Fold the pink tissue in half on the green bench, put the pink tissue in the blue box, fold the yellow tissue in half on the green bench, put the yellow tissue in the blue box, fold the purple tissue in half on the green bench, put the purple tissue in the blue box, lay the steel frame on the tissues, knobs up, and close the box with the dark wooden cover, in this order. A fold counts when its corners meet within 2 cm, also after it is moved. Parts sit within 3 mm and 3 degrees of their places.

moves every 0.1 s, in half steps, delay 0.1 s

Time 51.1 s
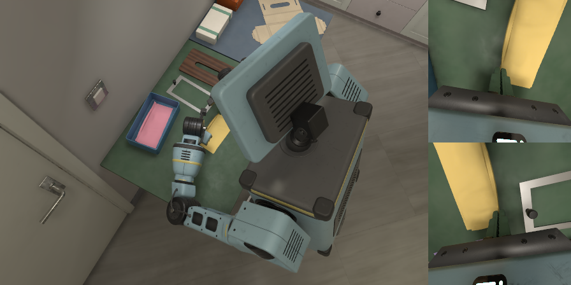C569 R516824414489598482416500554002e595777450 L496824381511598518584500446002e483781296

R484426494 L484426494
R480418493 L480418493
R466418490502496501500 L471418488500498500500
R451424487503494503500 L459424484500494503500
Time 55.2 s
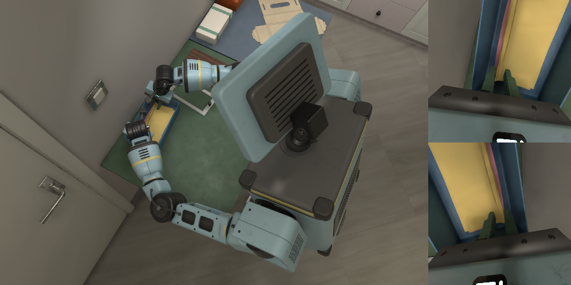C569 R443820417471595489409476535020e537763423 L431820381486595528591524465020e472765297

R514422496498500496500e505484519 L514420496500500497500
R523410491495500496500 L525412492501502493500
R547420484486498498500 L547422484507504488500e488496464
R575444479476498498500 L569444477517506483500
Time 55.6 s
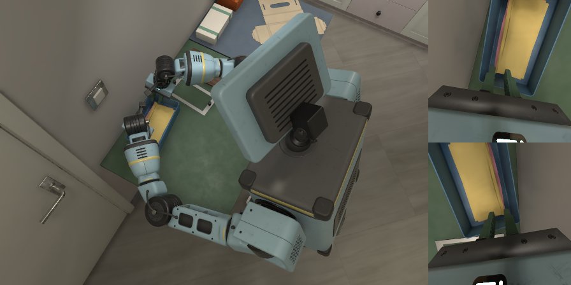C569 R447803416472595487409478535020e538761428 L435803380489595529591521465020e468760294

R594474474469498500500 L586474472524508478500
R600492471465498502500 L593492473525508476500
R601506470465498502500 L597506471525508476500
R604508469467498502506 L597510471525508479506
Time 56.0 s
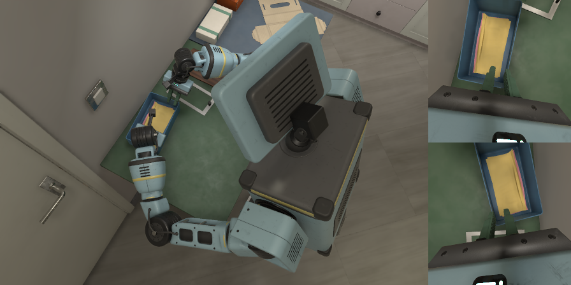C569 R467798410472589465409486539020e554768439 L453798374505589544592514463020e469767280

R604514469469500503500e604552519 L598516470524508481500
R602520468472500503500 L598520470521506481500
R601526467475500502500 L597524471520504483500
R599528468477500502500 L594528472518504484500
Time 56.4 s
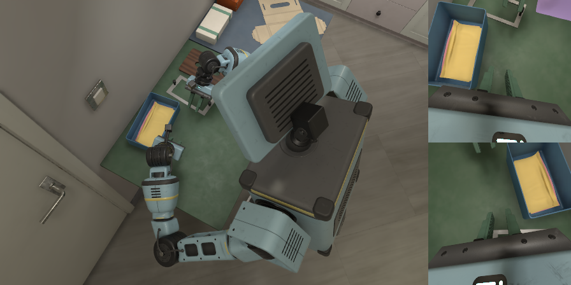C569 R489801404470580448409492541026e576778444 L474801368518579558592508460026e475777265

R598530470480500502500 L595530470517504486500
R598530470482500503500 L595530470516504487500
R597530471482500503500 L592530470516504487500
R597530471482500503500 L591532472516504487500
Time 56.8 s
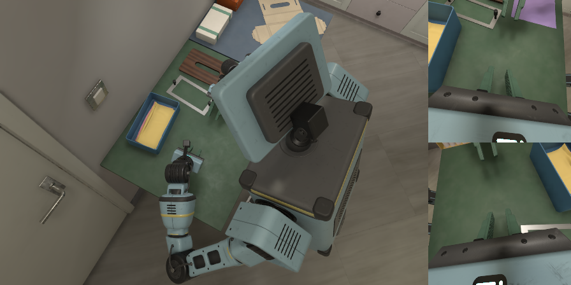C569 R510807397467570437409496542026e600782446 L494807362527569567591504459026e485785252

R594530472482500503500 L591532472515504489500
R587528474482500503500 L586528472515504489500
R569522480486500501500e573484488 L566520480512502492500
R546514486492500501500 L543514486508500494500
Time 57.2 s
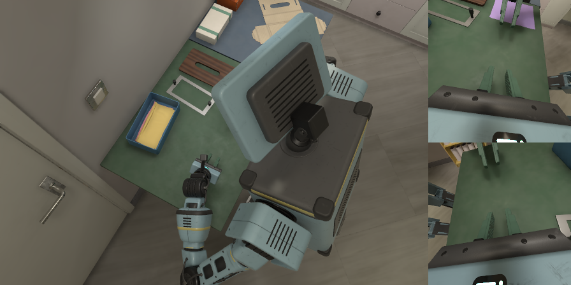C569 R529813392465561429410499543026e622779445 L513813356535559573590501457026e497791240

R521508494 L521508494
R506504499 L507504498
L500500500500502500500
hold
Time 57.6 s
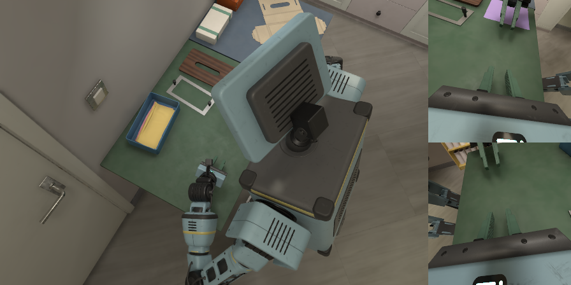C569 R533815391465559427410500543026e629777443 L517814354536556575590500457026e501792237

hold
hold
B500498500
B500494500
B500489500
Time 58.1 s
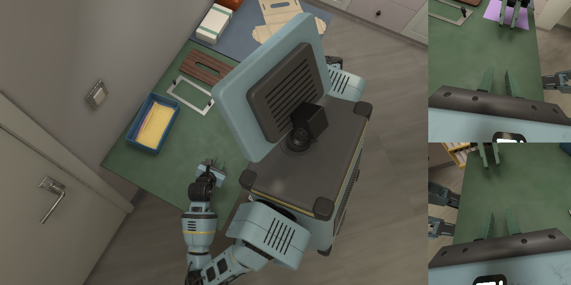C569 R534815391465559427410500543026e629777443 L517814355536556575590500457026e501792237

B500485500
B500481500
B500477500
B500474500
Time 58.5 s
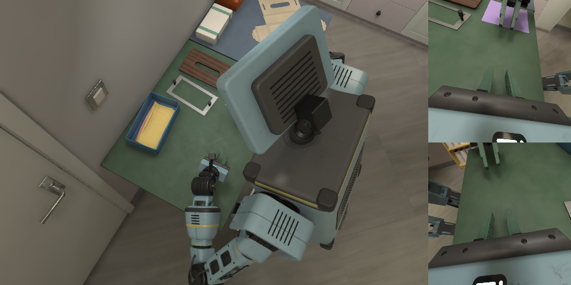C569 R537815397465559427410500543026e631777449 L520814361536556575590500457026e503792242

B500471500
B500468500
B500465500
B500464501
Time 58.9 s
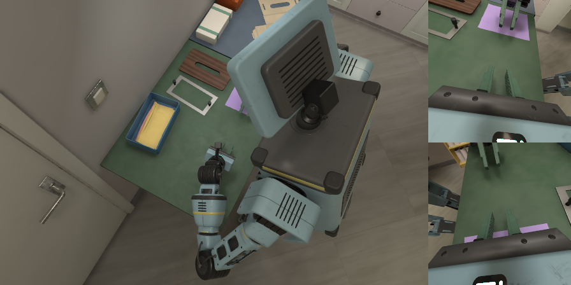C569 R543815409465559427410500543026e637777460 L526814372536556575590500457026e509792253

B500463501
B500462500
B500462500
B500462500
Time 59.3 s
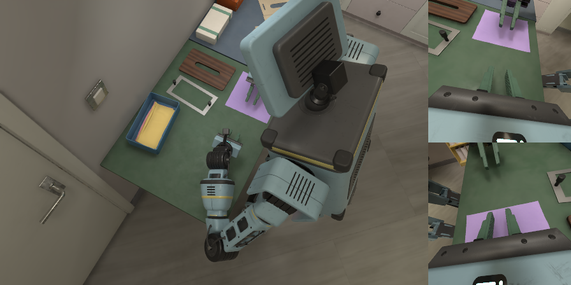C569 R550815423465559427410500543026e644777474 L534814387536556575590500457026e517792267

B500463500
B500464500
B500466500
B500468500
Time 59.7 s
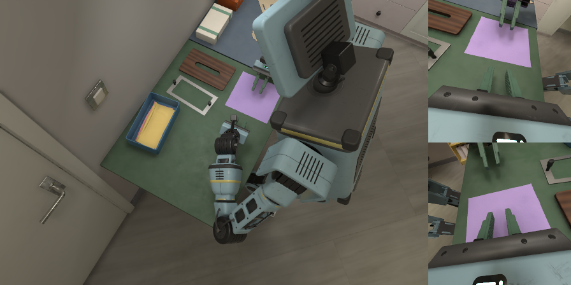C569 R558815437465559427410500543026e652777488 L541814401536556575590500457026e524792282

B500470500
B500473500
B500477500
B500481500
